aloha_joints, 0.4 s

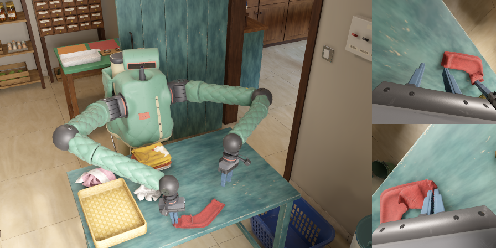R joints 114 38 -122 91 -70 67 76, 874 -216 14, 6 9 -99, -52 -85 -11, 4. L joints 102 34 -94 93 100 -82 -97, 849 74 99, 7 -16 -98, 41 -90 17, 44. Torso joints 449. Base. Camera 1937 -736 1282, -74 40 -54, 48 87 -1
[1.773, 0.592, -1.644, 1.617, 1.750, -1.425, -1.693, 0.40, 1.989, 0.661, -2.138, 1.589, -1.216, 1.170, 1.325, 0.04, 0.449, 0.000, 0.000, 0.000]

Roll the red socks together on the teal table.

[1.773, 0.592, -1.644, 1.616, 1.751, -1.425, -1.693, 0.40, 1.986, 0.656, -2.136, 1.584, -1.213, 1.171, 1.324, 0.03, 0.449, 0.000, 0.000, 0.000]
